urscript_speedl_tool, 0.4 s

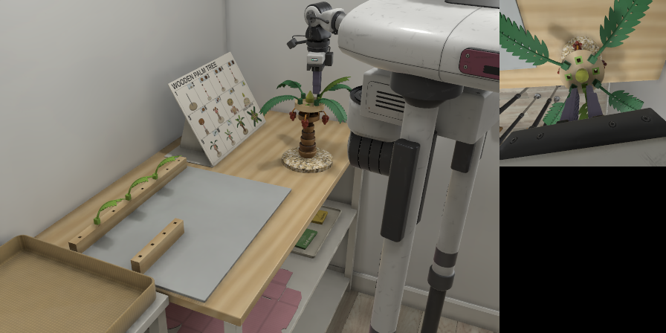R 202 519 1509, 3 100 0, 27 -1 96, 15. Base. Camera 774, 0 46 89, 100 1 0

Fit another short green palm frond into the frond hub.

speedl(in_tool([0.173, -0.085, -0.120, 0.02, -0.03, 0.06]), a=5)
rq_move(183)
set_base([0.000, 0.000, 0.000])
